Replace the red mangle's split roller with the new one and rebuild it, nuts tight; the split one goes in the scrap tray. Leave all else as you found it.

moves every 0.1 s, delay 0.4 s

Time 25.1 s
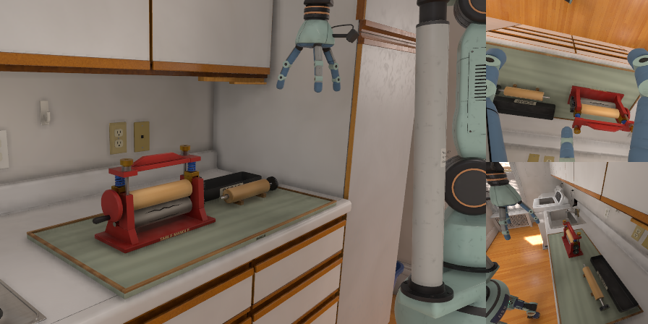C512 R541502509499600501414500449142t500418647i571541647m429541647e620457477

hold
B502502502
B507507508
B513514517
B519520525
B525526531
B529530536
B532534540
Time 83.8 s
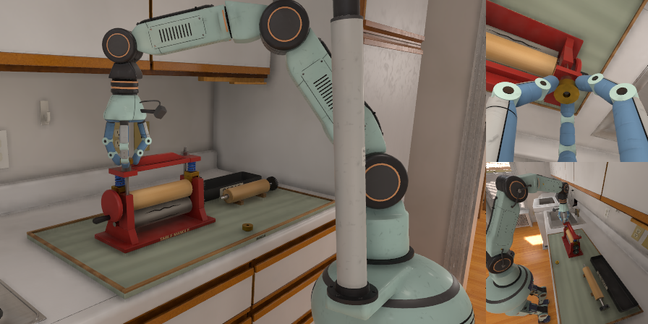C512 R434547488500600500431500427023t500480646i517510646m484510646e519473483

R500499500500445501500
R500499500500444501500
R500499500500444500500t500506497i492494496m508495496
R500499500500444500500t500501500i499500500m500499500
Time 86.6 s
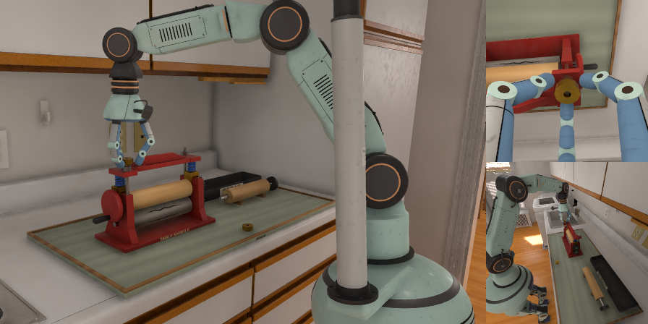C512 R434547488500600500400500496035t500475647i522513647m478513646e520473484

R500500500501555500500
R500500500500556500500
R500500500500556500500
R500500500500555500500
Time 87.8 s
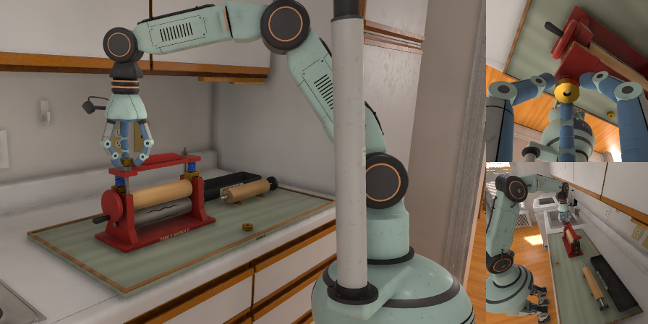C512 R434547488500600499578500563035t500475647i522513647m478513646e519473484

Rt500502499i498499499m500499500
Rt500508498i492496497m506496497
R500500500500488500500t500512496i487493494m511494494
R500500500500466500500t500512495i486492493m512493493
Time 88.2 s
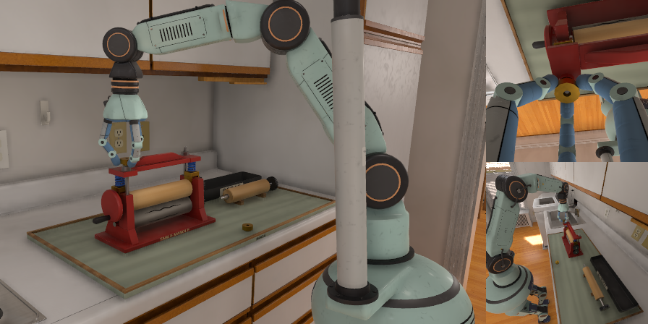C512 R434547488500600500599500517026t500479647i518510647m482511647e520473483

R500500500500450500500
R500500500500445500500t500511495i487490493m513493494
R500499500500445500500t500512495i485489492m515492493
R501499500500444500500t500514494i483488491m517492492
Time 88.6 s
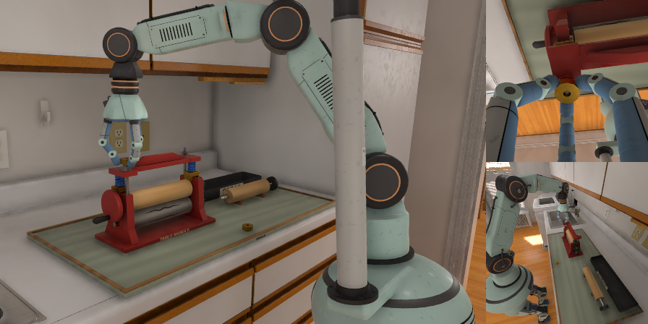C512 R434547488500600500595500531024t500481647i517511647m482510646e520473483

R501500500499443501500i483488490m518491491
R500500500499444500500
R500499500500445500500
R500500500500445500500
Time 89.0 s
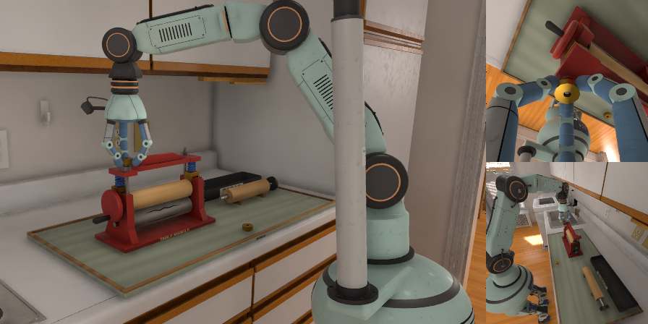C512 R434547488500600500542500591023t500481647i516510647m482510646e519473483

R500500500500444500500
R500499500500443500500
R500499500499444500500
R500500500499445500500
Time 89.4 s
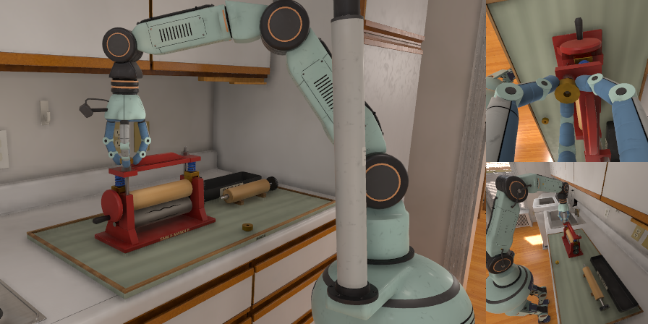C512 R434547488500600500462500592023t500481647i517510647m483510646e520473483

R500500499500444500500
R500499499500444501500
R500500499500445500500t500514493i483487489
R501500500500445500500
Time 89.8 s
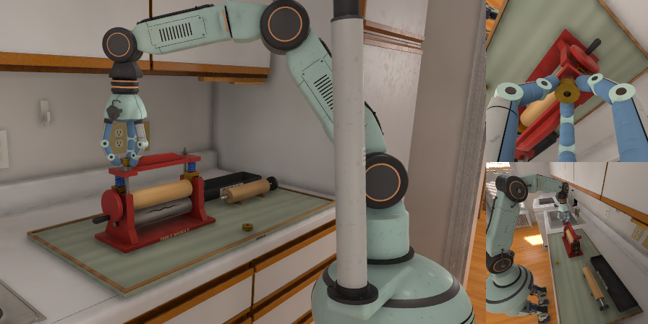C512 R434547489500600500405500533023t500481647i517510647m483510646e519473484

R501500500500445500500
R501499500499444500500
R500499500499444500500
R500500500500443500500
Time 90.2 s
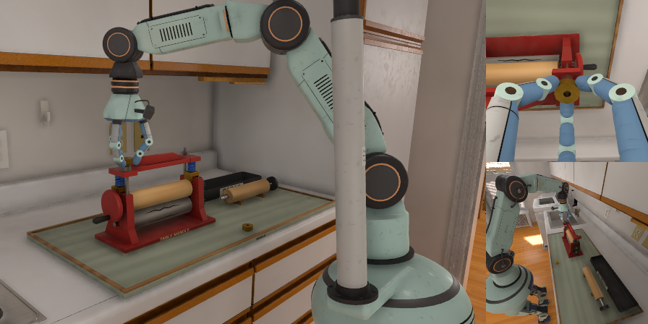C512 R434547488500600500408500461023t500481647i516510647m483510646e520473483

R501499499500444501500
R501499500500445500500i484486490m518492490
R501500500500444500500
R501499500500445500500
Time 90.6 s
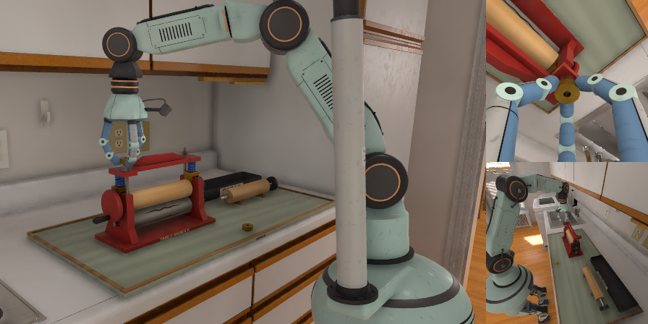C512 R434547488500600500477500403023t500481646i516510646m483510646e519473484

R501499500500444500500t500508497i491493496m509496496
R500499500500445500500t500501500i499501500m499500500
R500499500499457500500t500498500i501502500m498501500
R500500500499479500500t500496499i503502499m496502500
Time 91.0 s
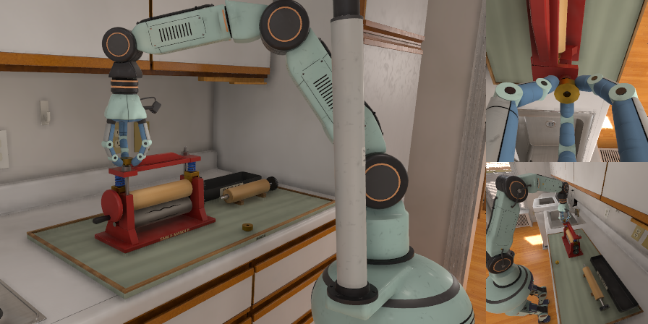C512 R434547488500600500557500418023t500481646i517509646m483510646e520473483

Rt500496499i503501499m497502500
R500500500
Ri502501500
R500500500500513500500i502501500
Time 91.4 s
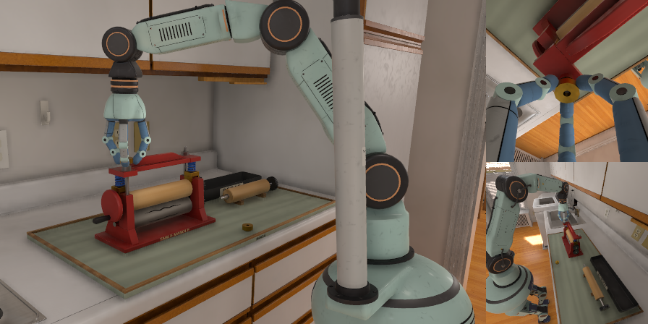C512 R434547488500600500596500473027t500479647i518512647m481511646e519473484

R500500500501535500500
R500499500501550500500
R500499500500555500500
R500500500500556500500
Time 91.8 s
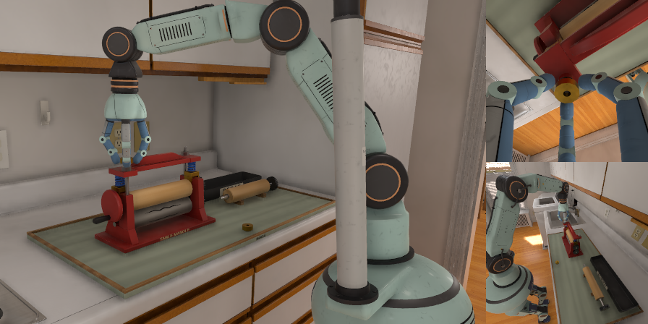C512 R434547488500600500596500472033t500475646i521513646m478512646e519473484

R500500500500556500500
R500500500500555500500
R500499500500555499500
R500499500500555499500
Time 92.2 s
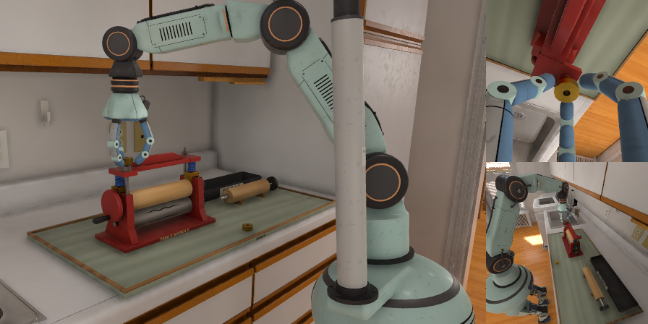C512 R434546488500600500553500415034t500475646i522513646m478512646e520473483

R500500500500556500500
R500500500500555500500
R500499500500556499500
R500499500500556499500
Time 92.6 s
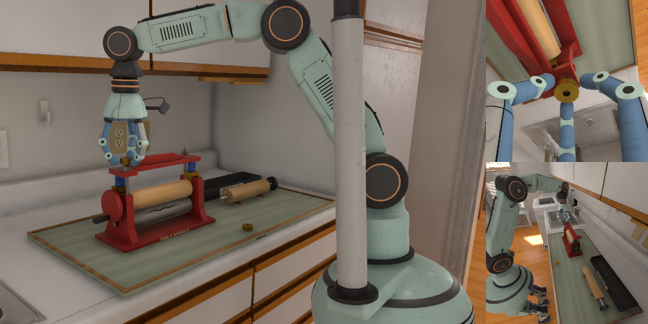C512 R434546488500600500472500404034t500475646i522513646m478512646e520473483

R500500500500556500500
R500500500500556500500
R500499500500555500500
R500500500500555499500
